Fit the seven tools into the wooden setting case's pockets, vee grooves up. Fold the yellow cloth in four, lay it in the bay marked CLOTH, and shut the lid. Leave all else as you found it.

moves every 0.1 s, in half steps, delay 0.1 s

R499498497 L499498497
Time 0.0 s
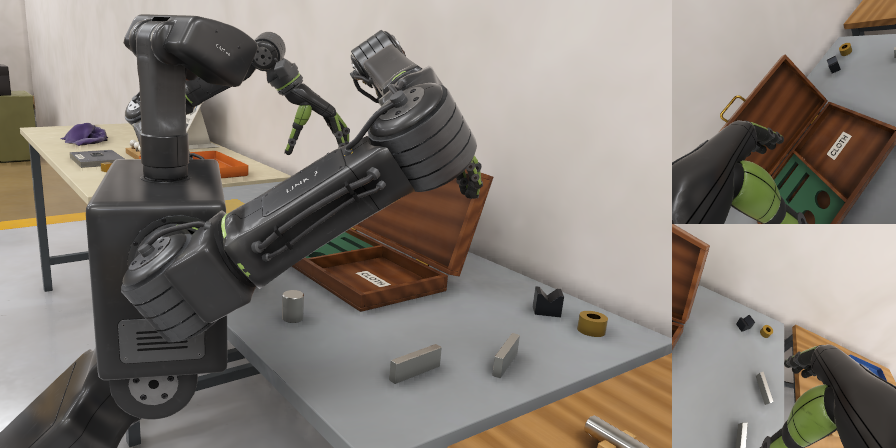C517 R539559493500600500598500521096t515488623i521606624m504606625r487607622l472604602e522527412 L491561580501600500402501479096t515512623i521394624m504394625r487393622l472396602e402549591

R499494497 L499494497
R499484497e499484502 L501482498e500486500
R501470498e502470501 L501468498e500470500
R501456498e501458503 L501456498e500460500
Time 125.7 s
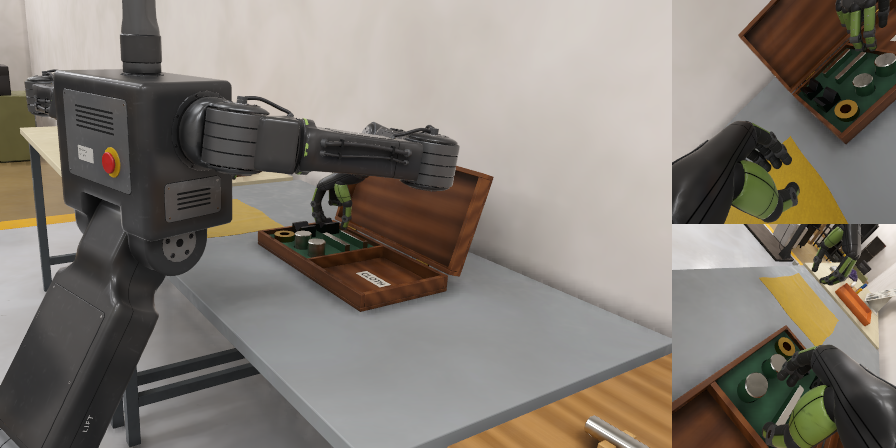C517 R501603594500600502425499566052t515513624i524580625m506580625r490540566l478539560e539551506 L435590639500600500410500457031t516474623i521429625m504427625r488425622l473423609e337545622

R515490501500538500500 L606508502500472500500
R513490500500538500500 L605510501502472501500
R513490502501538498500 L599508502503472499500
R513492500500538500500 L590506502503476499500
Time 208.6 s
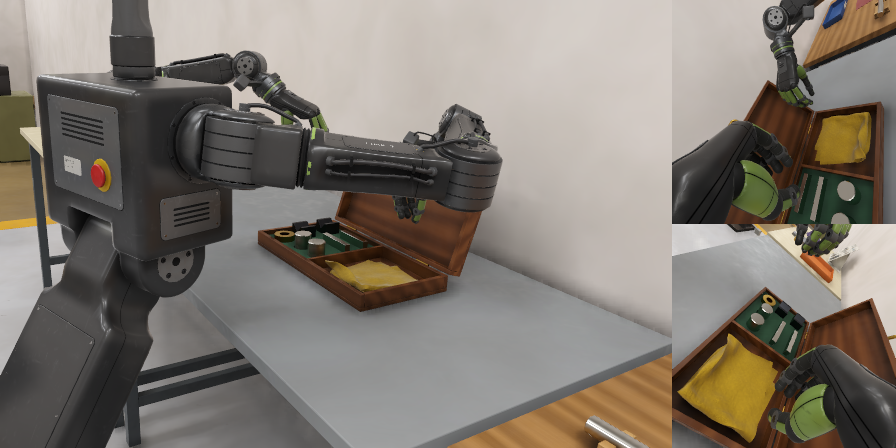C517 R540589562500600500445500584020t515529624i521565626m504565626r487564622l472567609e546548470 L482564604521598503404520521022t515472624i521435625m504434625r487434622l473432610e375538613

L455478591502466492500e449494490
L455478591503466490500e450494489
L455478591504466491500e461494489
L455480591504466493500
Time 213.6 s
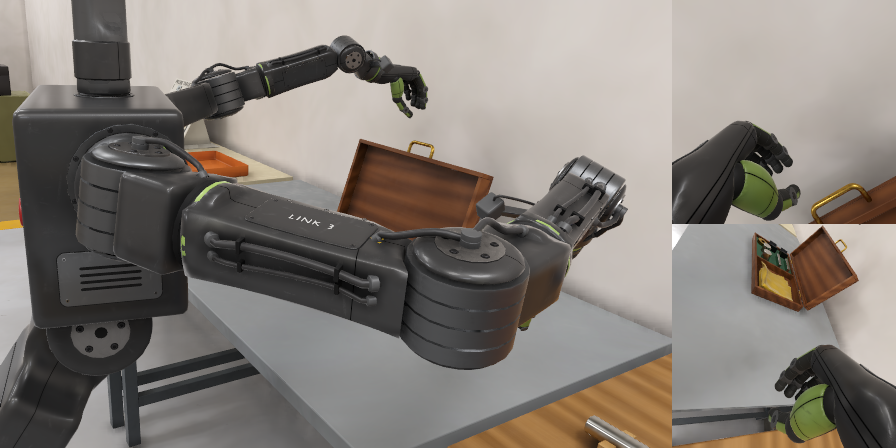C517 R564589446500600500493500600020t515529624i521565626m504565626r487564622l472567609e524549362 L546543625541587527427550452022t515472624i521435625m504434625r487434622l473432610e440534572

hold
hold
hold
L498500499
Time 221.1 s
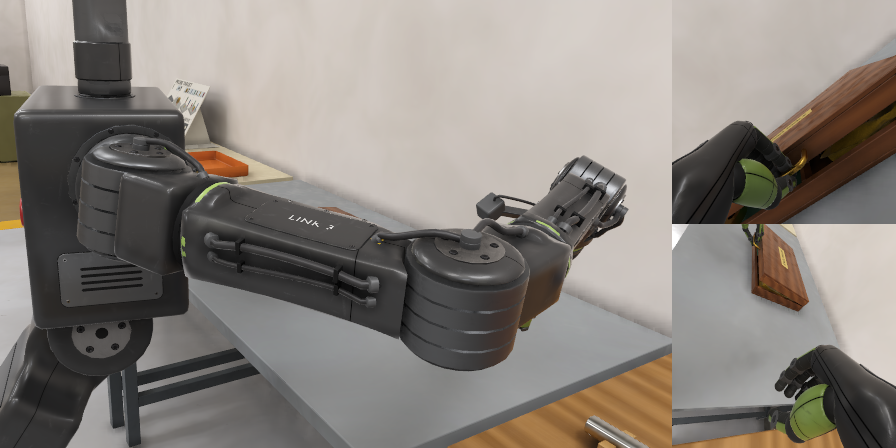C517 R564589445500600500494500600020t515529624i521565626m504565626r487564622l472567609e524549361 L482612574542586530427552455000t515459624i520451625m502453623r487451622l472446609e383542570

L488522492
L490510493
hold
Lm503509494l501504498
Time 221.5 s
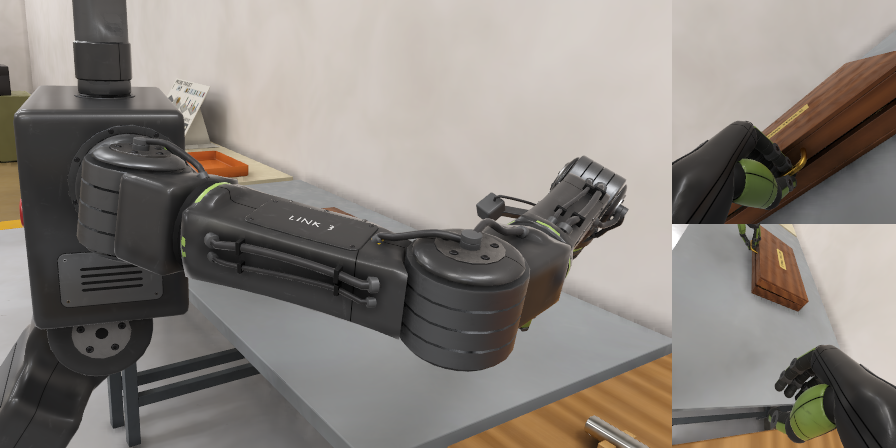C517 R564589445500600500494500600020t515529624i521565626m504565626r487564622l472567609e524549362 L482616574542586530427552455000t515460624i520451625m502453623r487451623l472446609e385543571

L492506494t504470485i499516492m502507495r501505498l501503499
Lt501490497i500506498m501502499r500502499l500501500
Lt500501500i500499500m500499500r500499500l500499500
Lt500503500i500497500m499497500r500496500l500497500
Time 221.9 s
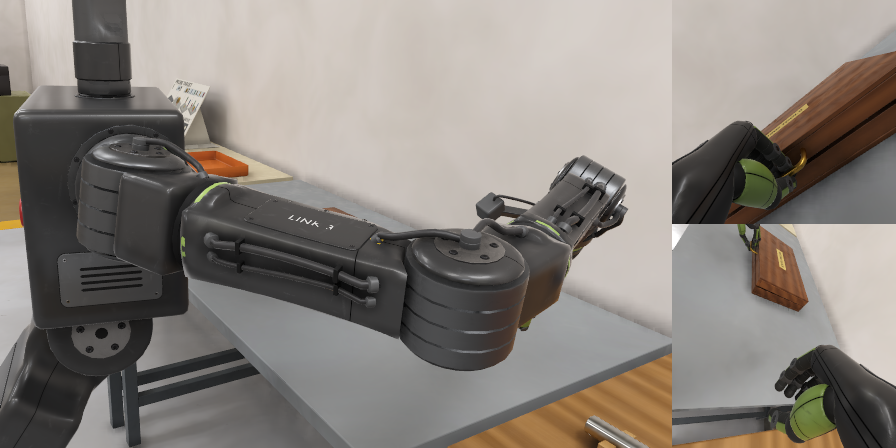C517 R564589445500600500494500600020t515529624i521565626m504565626r487564622l472567609e524549362 L482617574542586529427551454000t515461624i521449625m502451624r486450623l472445609e385543571

L493502496t500504499i500494500m499495499r500496500l501497500
Lt500513500i500485501m499486500r501486499l500490500
Lt500509500i500484499m502485500r501486498l500492500
Li500491499m502484500r501490499l500492500
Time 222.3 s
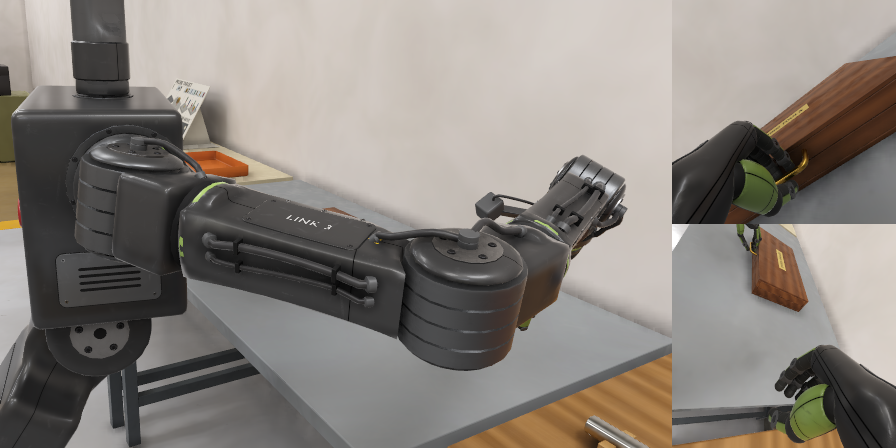C517 R564589445500600500494500600020t515529624i521565626m504565626r487564622l472567609e524549362 L481617573542586527427550453013t515469624i521439626m501443623r487441623l472438609e385543571

Li500499499m502485501r501495499l500496500
Lm503486502r500499500
L504498500m503487503l500499500
L497484496t500500501m503487504r500501500
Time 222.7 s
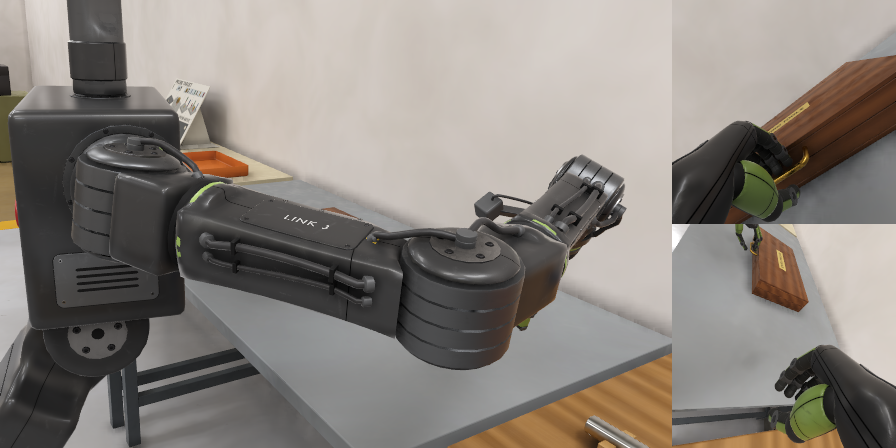C517 R564589445500600500493500600020t515529624i521565626m504565626r487564622l472567609e524549362 L480617573542586527428550452021t515472624i521434625m504438621r487433622l472433609e385543571

L490466493t500508501i500492501m503478504r500493500l500491500
L480446499t500520500i500480500m503473500r500481500l500480500
L472426506t500530500i500470500m499474499r500471500l498472497e433474460
L470410516t500533498i500468498m497477499r500468500l499475494e420470449
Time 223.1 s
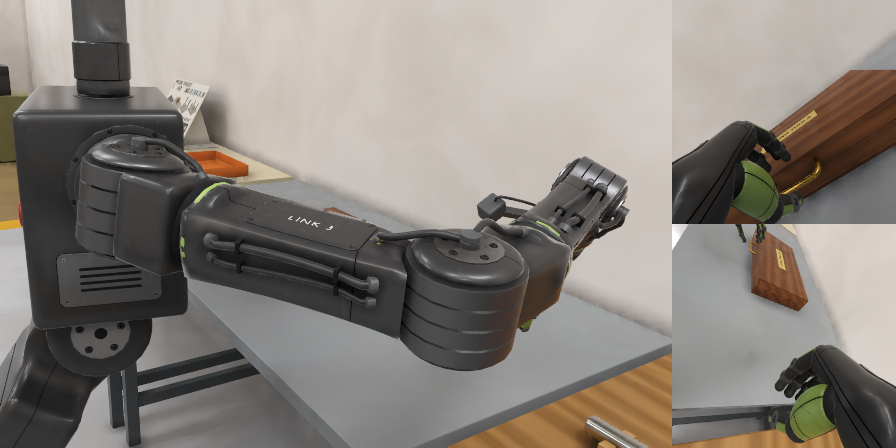C517 R564589445500600500494500600020t515529624i521565626m504565626r487564622l472567609e524549362 L477606573542587527427550453064t515489625i521416626m508406625r487416622l471413609e374538566

L471402523m496488500l501485494e430460447
L471402526i500490499r500488499l501491495
L476410526m499499501
L484434519
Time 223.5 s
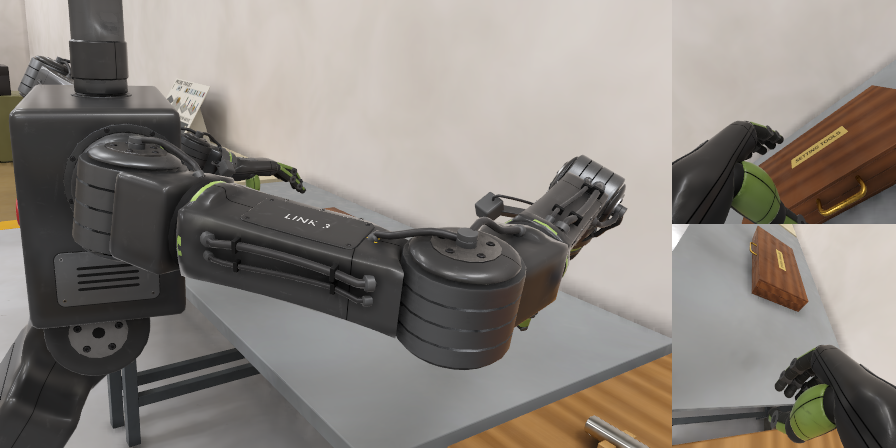C517 R564589445500600500494500600020t515529624i521565626m504565626r487564622l472567609e524549362 L471588578542587527427550453096t515512623i521394624m504394625r487394622l472399604e364531557

L488458510
L493478505
hold
hold
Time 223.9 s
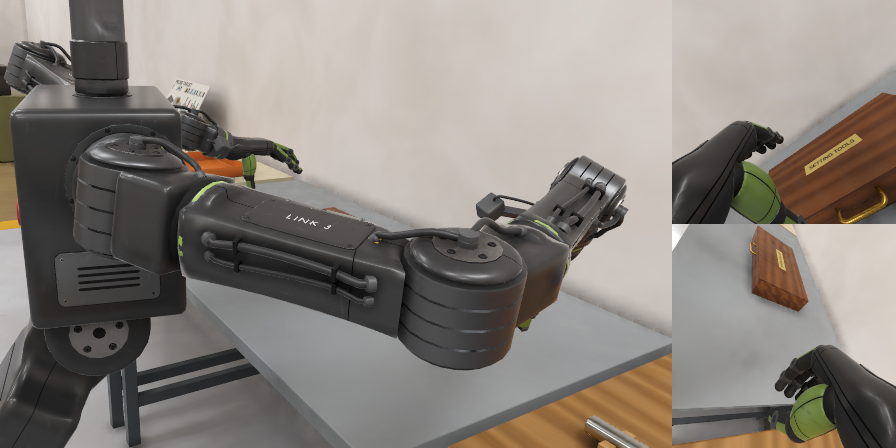C517 R564589445500600500494500600020t515529624i521565626m504565626r487564622l472567609e524549362 L470580581542587527427550453096t515512623i521394624m504393626r487393622l472398604e360525552

hold
hold
hold
hold
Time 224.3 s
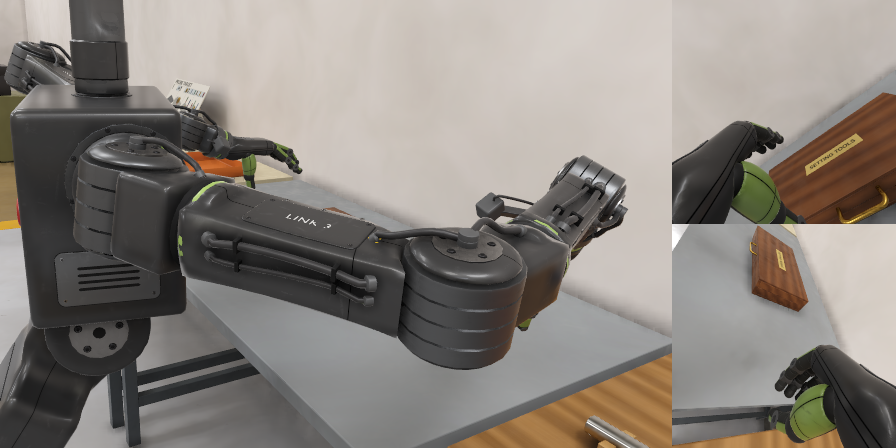C517 R564589445500600500494500600020t515529624i521565626m504565626r487564622l472567609e524549362 L469580581542587527427550453096t515512623i521394624m504393626r487393622l472398603e360525552

hold
hold
hold
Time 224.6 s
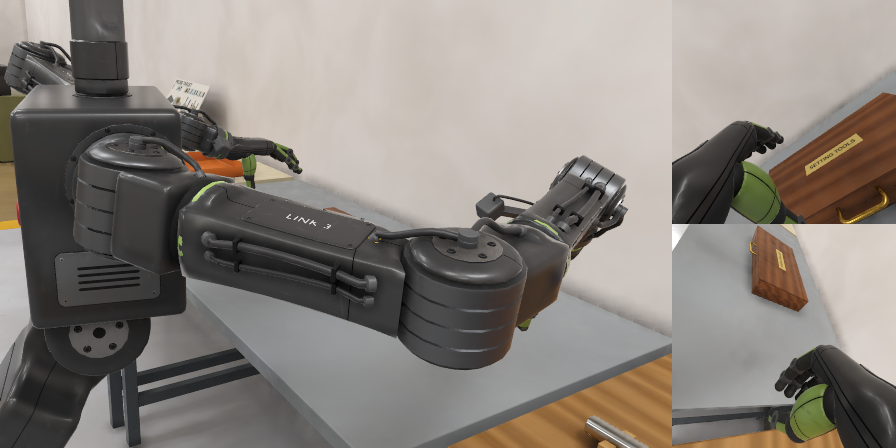C517 R564589445500600500494500600020t515529624i521565626m504565626r487564622l472567609e524549362 L469580581542587527427550453096t515512623i521394624m504393626r487393622l472398603e360525552

hold
hold
hold
hold
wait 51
done
